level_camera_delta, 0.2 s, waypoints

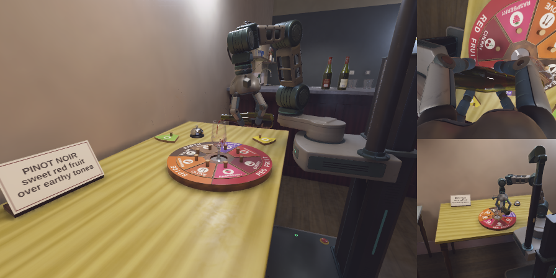R 143 161 724, 15 99 -1, -63 10 77, 61, tips 0 -43 156, 33 0 157, 0 37 157, -48 0 157. Base. Camera 342, 0 31 95, 100 0 0

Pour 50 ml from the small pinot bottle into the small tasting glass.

R501498500499500499485t500520493i471500486m500469486r531500490 B500500500
